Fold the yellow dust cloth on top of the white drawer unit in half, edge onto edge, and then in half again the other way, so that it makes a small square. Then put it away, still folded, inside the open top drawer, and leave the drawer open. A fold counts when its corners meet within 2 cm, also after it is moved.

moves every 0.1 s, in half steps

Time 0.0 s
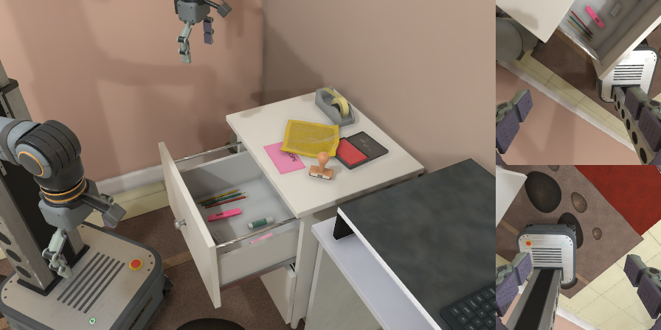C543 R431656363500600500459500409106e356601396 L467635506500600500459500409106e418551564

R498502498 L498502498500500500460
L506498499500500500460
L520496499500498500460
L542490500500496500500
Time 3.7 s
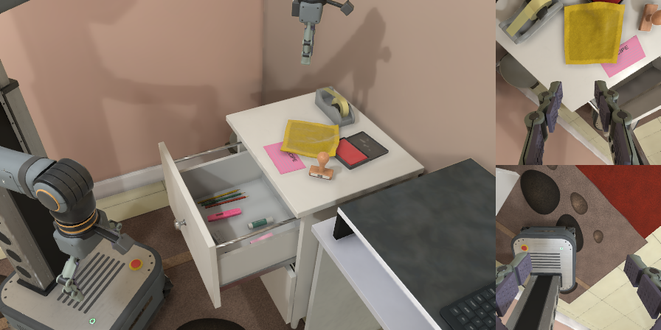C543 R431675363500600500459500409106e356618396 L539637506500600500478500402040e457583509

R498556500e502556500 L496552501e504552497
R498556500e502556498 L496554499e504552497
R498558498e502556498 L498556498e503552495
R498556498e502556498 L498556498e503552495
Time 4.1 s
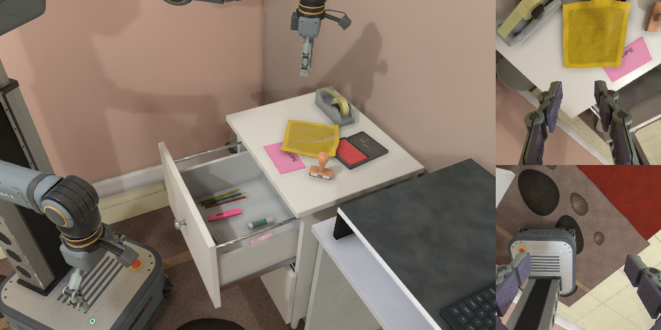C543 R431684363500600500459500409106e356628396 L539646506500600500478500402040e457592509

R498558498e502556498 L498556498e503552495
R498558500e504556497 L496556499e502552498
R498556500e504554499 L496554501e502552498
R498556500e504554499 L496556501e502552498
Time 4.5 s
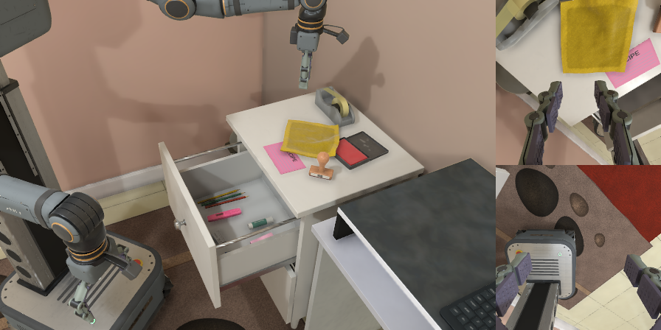C543 R431694363500600500459500409106e356637396 L539655506500600500478500402040e457601509

R498554500e502554498 L498552500e504550497
R498554498e502554498 L498554498e504552497
R498558498e502556498 L498554498e503552495
R498560498e502556498 L496558499e502554498
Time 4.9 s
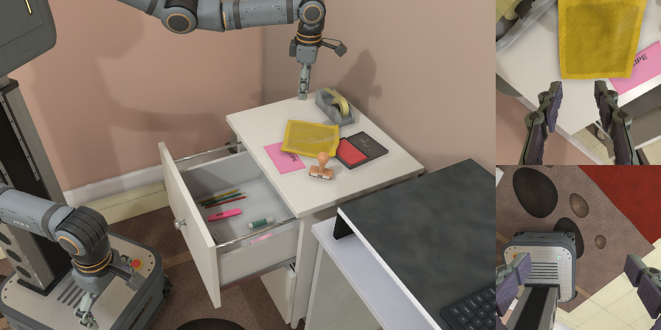C543 R431702363500600500459500409106e356646396 L539664506500600500478500402040e457610509

R498560500e504556499 L496556499e502554498
R498556500e504556499 L496554501e502552498
R498556500e504556499 L498554500e504552497
R498556500e502556498 L498554500e504552497
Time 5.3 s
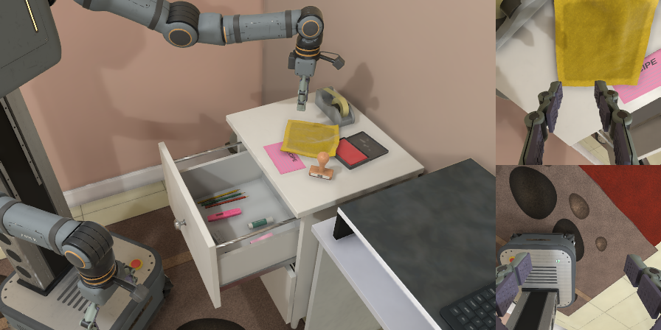C543 R431712363500600500459500409106e356655396 L539673506500600500478500402040e457619509

R498552498e502556498 L498550498e504552497
R500544498e504554497 L498542498e504550499
R498532498e504542497 L498532498e502538500
R500520500e504526499 Le502522498
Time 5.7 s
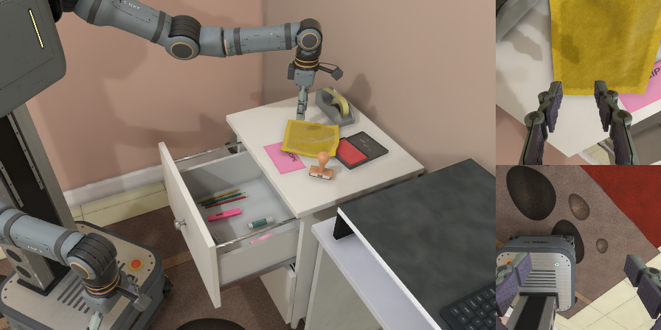C543 R431719363500600500459500409106e356664396 L539681506500600500478500402040e457628509

hold
R498506500
L496502501
hold
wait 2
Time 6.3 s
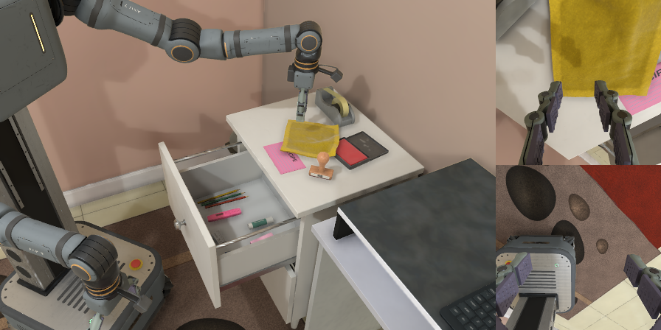C543 R431720363500600500459500409106e356665396 L539682506500600500478500402040e457629509

L500510498500500498500
L504520497499500494500
L508530497499500492500
L510536497499500490500
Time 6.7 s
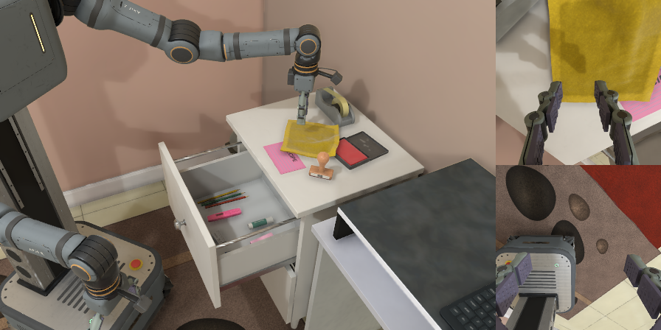C543 R431720363500600500459500409106e356665396 L540685506503600500478500402040e457630509

L510534497499500490500
L508528497499500492500
hold
L502508498
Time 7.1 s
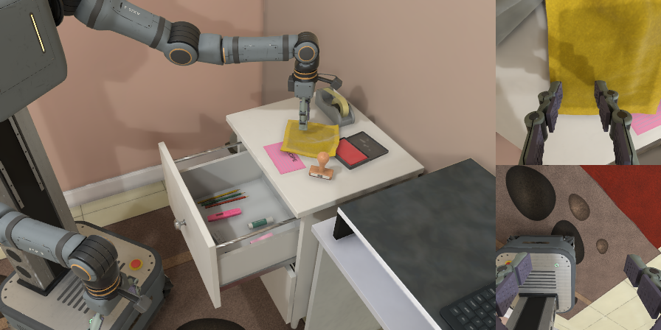C543 R431720363500600500459500409106e356665396 L542689505506600499478500402040e456631509

hold
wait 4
L496500499
L494500499
hold
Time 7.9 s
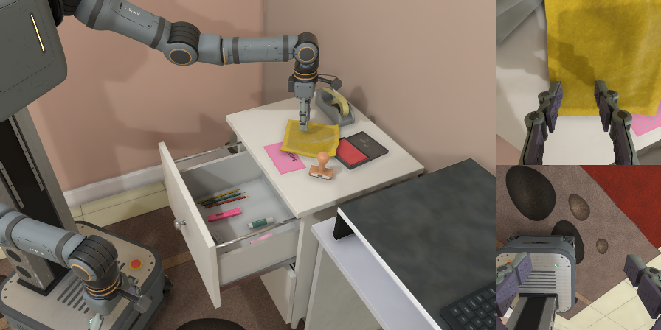C543 R431720363500600500459500409106e356665396 L542689505507600499478500402040e456631509

hold
hold
L498502500
L500504500
L500508500498500498500
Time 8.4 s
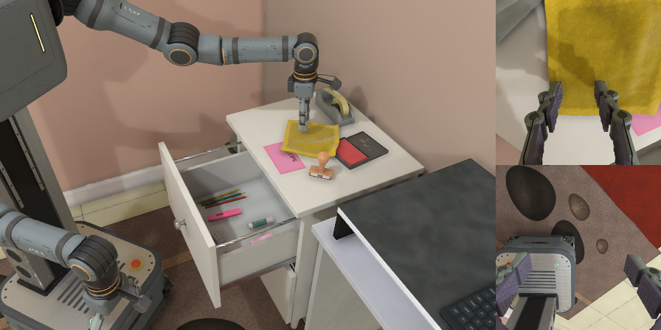C543 R431720363500600500459500409106e356665396 L541689505507600499478500402040e456631509

L500512500
L498516500
L498516500
L498516500
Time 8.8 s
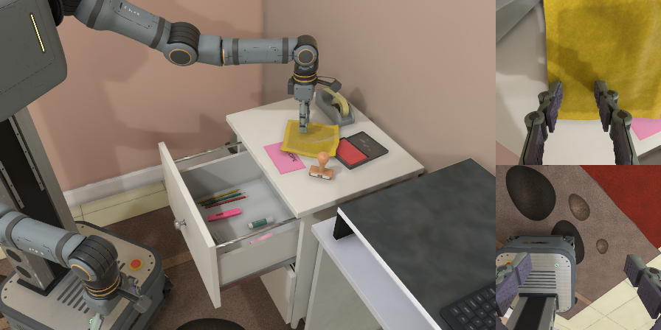C543 R431720363500600500459500409106e356665396 L542691505507600498478499402040e456631509

L498514500
L498516500
L498514498
L498514498
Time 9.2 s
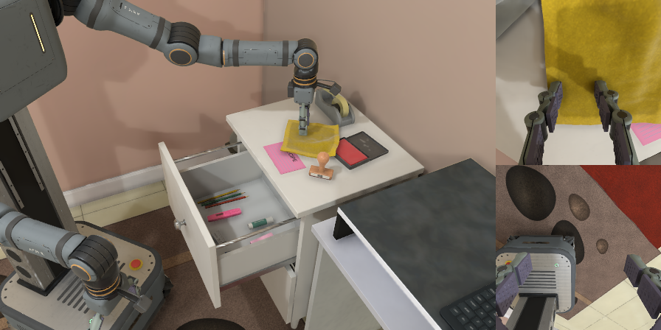C543 R431720363500600500459500409106e356665396 L542694505507600498478500402040e456631508

L498500500
hold
L498500500
hold
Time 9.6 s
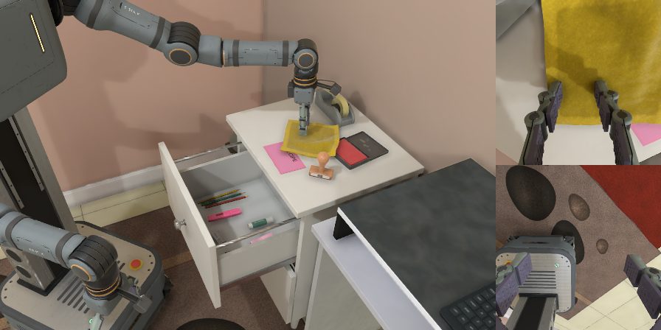C543 R431720363500600500459500409106e356665396 L542694505507600498478500402040e457631508

hold
hold
L491502505
L482502513
L470502528
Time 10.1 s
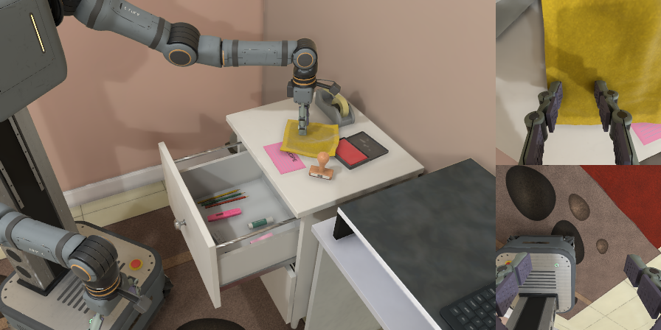C543 R431720363500600500459500409106e356665396 L541694506507600498478500402040e455632510

L463502539
L457502552
L458502558
L458502562
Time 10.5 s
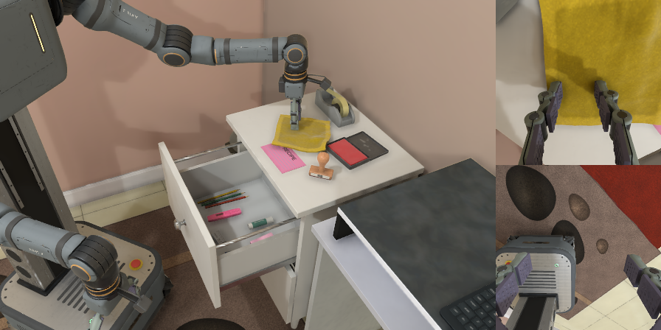C543 R431720363500600500459500409106e356665396 L536694512508600498478500402040e449637518

L462502558
L470502549
L477500538
L487490524
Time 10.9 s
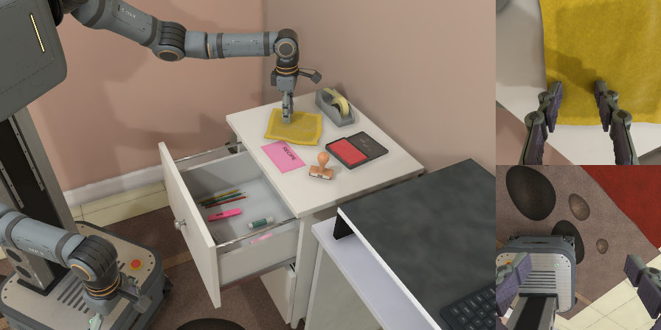C543 R431720363500600500459500409106e356665396 L530694522508600498478500402040e445638527

L492476515
L493458523
L493442535
L491442550
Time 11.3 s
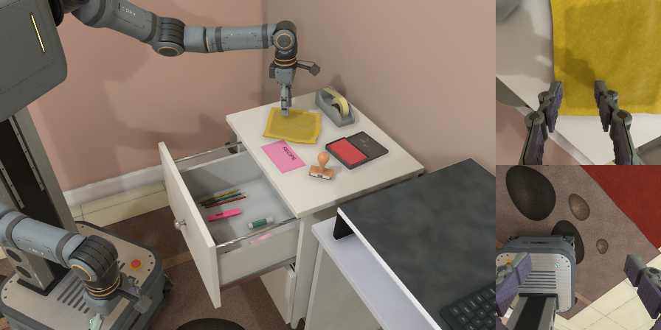C543 R431720363500600500459500409106e356665396 L529688526507600498478500402040e444636531

L491450552
L493468539
hold
hold
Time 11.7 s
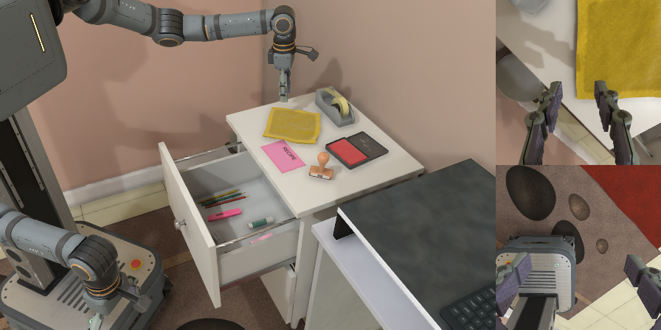C543 R431720363500600500459500409106e356665396 L529682533507600498478499402040e443632536

hold
L496500499
hold
hold
